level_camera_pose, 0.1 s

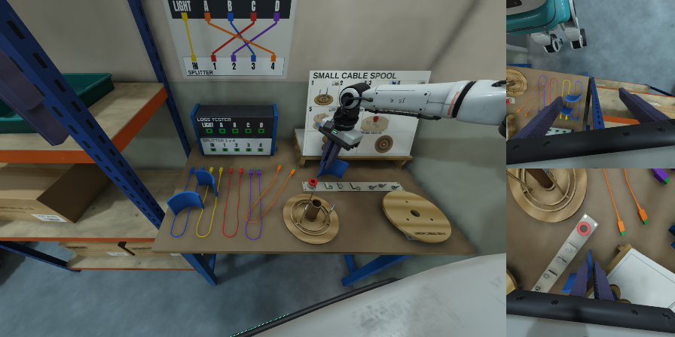R 280 454 466, 0 100 0, -48 0 88, 12. L -307 115 154, 0 100 0, -96 0 -28, 128. Base. Camera 520, 0 72 70, 100 0 0
R570614367500600500452500588012 L423529288500600500404500472128 B500500500

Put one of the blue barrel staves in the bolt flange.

R570614367500600500452500588000
